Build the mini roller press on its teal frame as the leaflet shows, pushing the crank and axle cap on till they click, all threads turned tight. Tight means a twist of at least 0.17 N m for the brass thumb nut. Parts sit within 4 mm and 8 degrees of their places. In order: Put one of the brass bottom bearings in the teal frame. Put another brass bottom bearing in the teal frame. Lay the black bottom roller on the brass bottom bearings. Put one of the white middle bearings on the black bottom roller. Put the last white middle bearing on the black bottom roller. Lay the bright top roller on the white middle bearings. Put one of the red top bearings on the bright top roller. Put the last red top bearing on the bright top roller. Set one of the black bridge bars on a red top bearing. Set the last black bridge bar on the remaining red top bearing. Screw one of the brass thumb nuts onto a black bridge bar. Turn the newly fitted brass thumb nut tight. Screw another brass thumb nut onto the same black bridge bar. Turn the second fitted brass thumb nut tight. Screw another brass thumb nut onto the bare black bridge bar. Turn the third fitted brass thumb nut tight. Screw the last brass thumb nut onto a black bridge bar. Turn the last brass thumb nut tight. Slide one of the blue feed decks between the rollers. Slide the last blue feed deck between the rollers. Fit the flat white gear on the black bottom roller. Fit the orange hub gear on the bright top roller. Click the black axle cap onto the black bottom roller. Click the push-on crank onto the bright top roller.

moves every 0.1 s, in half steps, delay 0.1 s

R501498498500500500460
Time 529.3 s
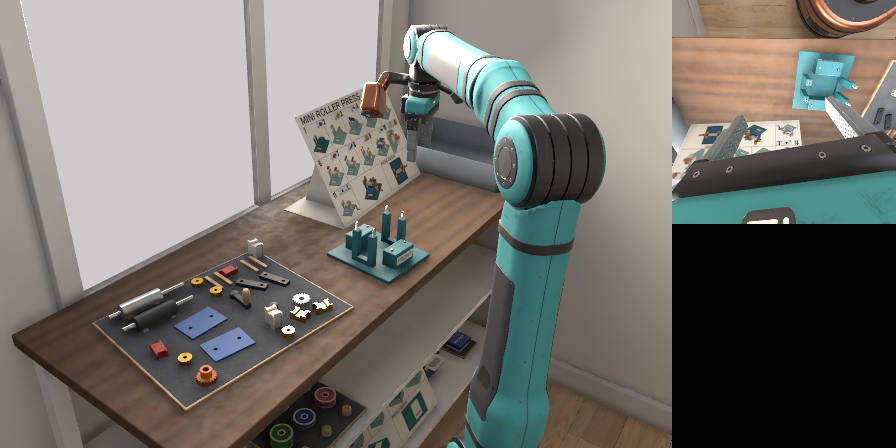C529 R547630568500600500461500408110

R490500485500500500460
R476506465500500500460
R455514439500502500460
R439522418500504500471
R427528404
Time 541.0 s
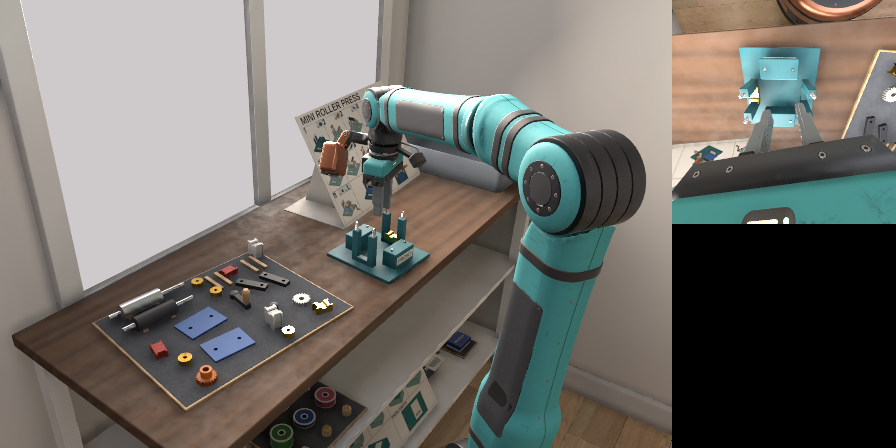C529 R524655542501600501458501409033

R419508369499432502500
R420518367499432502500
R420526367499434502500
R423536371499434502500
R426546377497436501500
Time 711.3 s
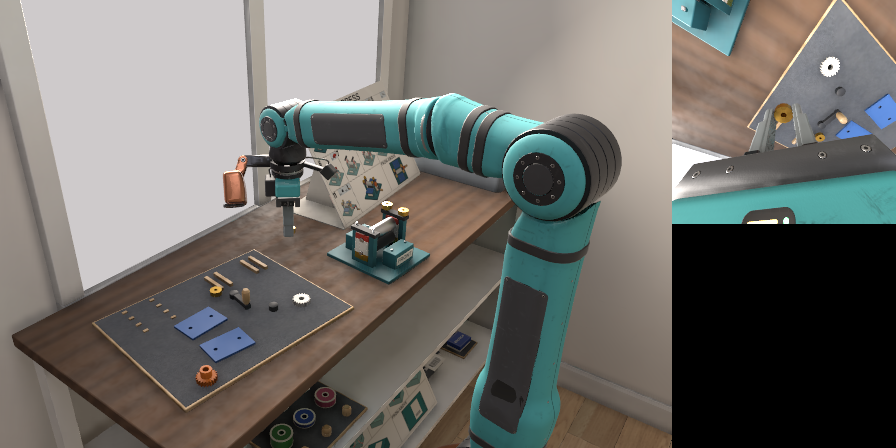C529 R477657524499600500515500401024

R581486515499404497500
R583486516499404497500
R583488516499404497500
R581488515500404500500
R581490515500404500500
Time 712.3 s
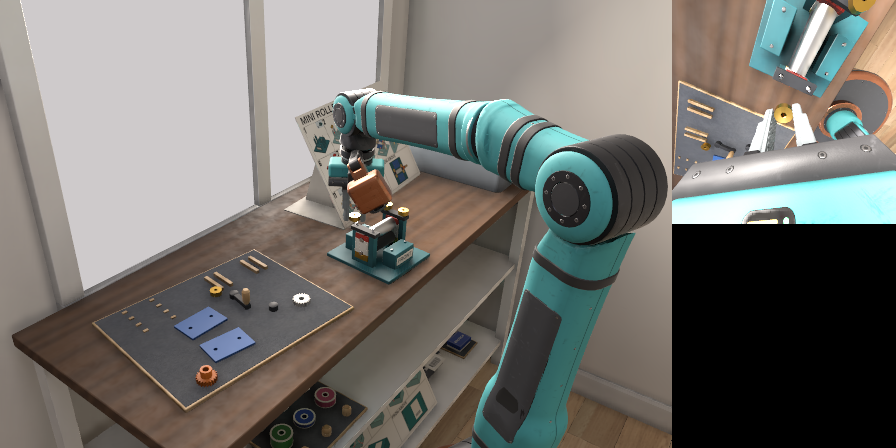C529 R512654532499600500600501500024

R549516508
R535514504
hold
hold
hold
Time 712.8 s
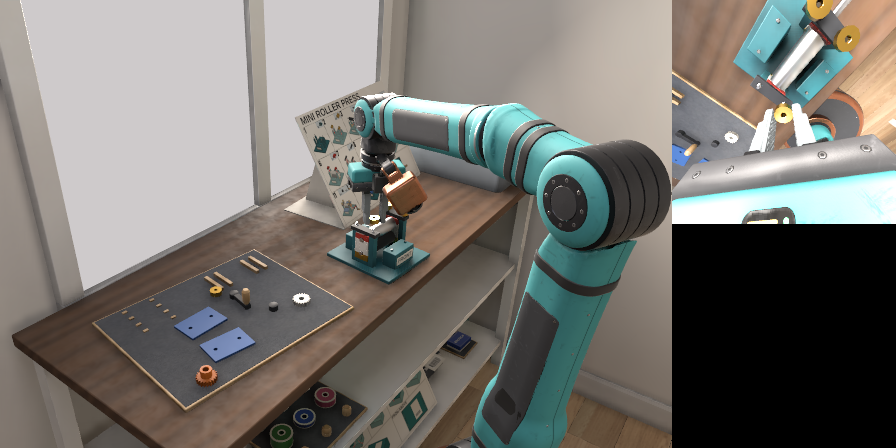C529 R521657534500600500598500520024

R501498498500498500500
hold
hold
R499502497
R499506497
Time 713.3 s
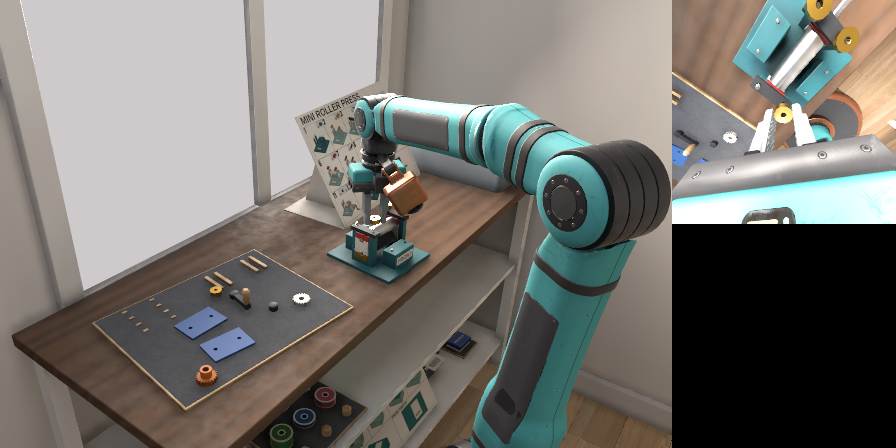C529 R521657534500600500598500521024

R500510496
R502512497
R502512497
R501512498
R501512498
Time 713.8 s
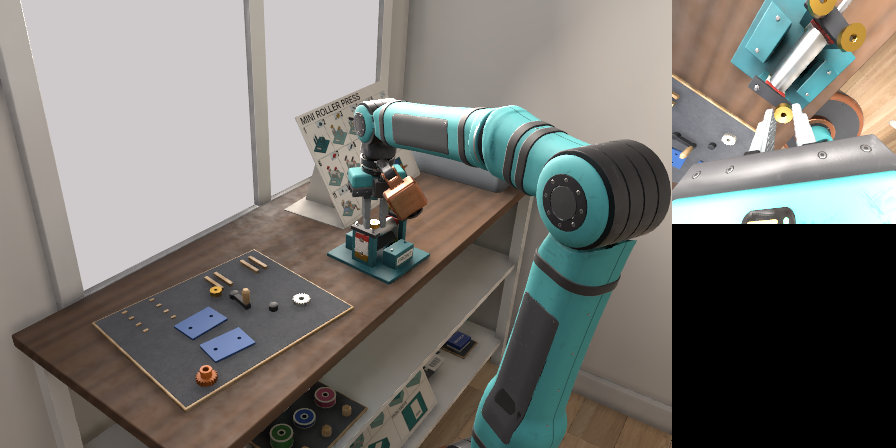C529 R521659534500600500598500521024

R501510498
R501508498
hold
hold
R503502499500546500500
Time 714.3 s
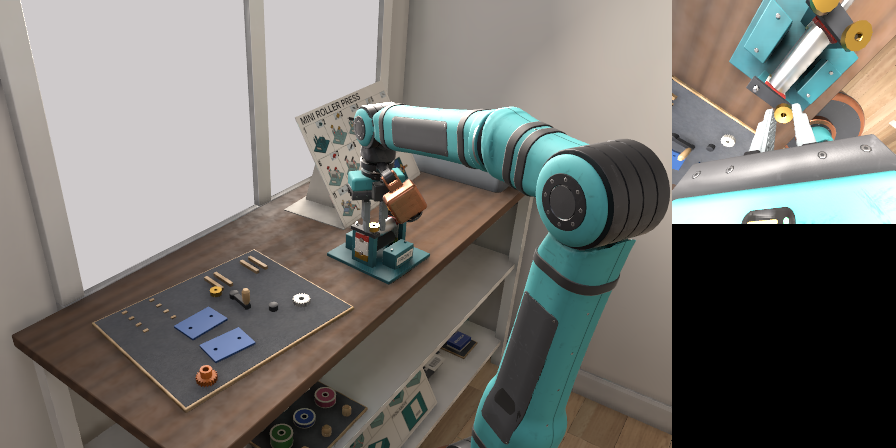C529 R521661534500600500598500521024

R503502499500592500500
R503502499501628498500
R503502499501638498500
R503502499501642498500
R504502498500642500500
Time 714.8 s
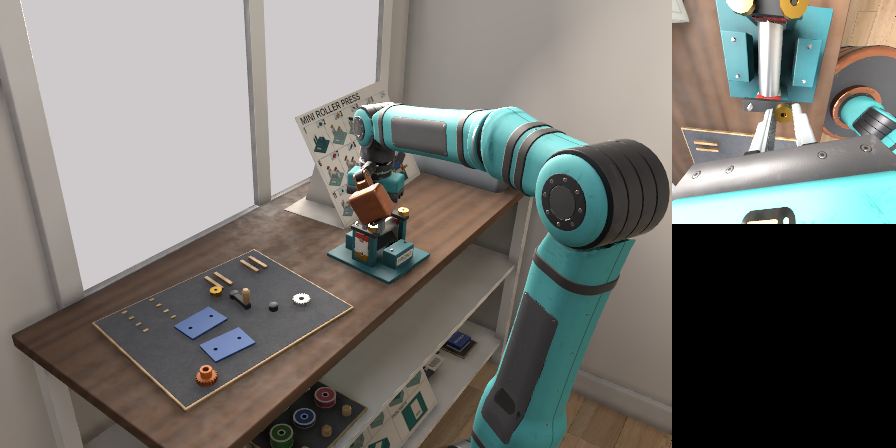C529 R520661534500600500587500451024

R504502498500642500500
R505502499500640500500
R506502497500640500500
R506502497500640500500
R506502497501642498500
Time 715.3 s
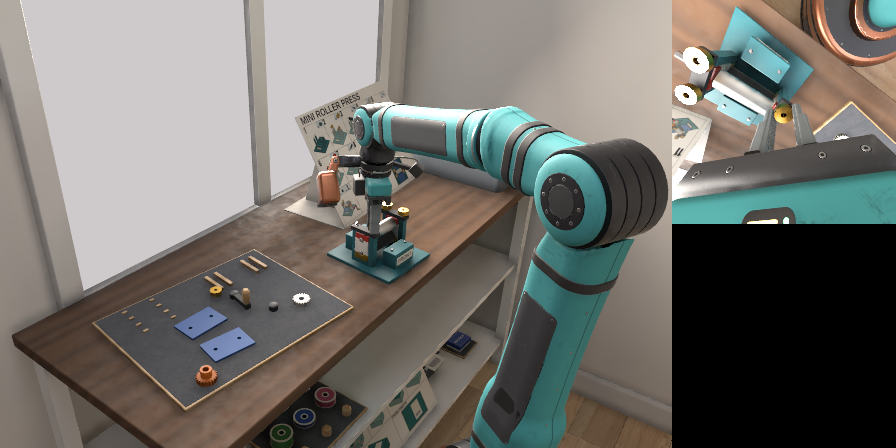C529 R520661534500600500502500400024

R506502494499642497500
R506502494499642497500
R506502494499640497500
R506502494499640497500
R504502493498640499500
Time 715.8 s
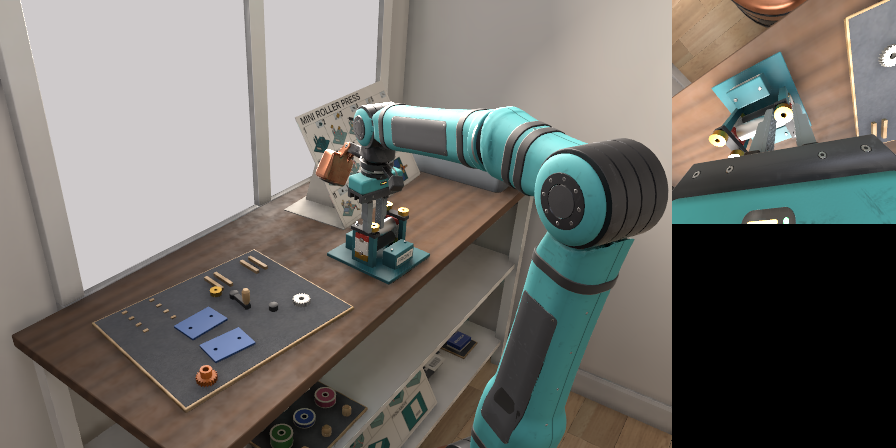C529 R520661535500600500415500448024

R504502493498642499500
R504502493498642499500
R502502492498642499500
R502502492498640499500
R502502492498640499500
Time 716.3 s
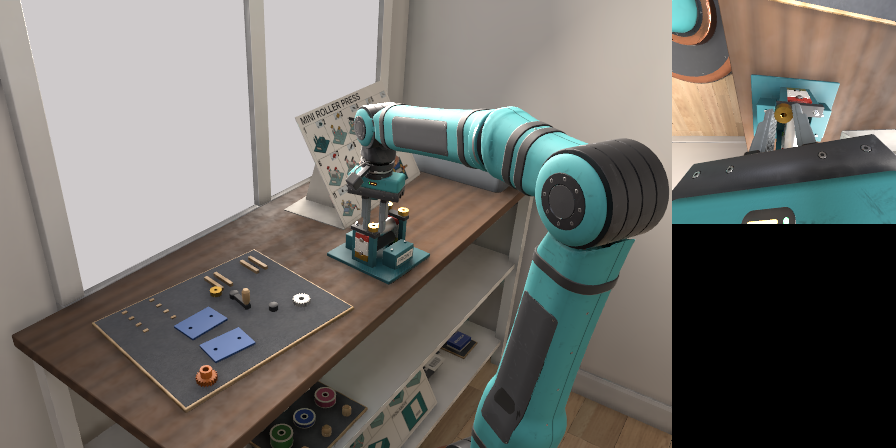C529 R521661535500600501412500548024

R501502494498640499500
R501502494500642500500
R500502493500642500500
R499502495500642500500
R499500495500640500500
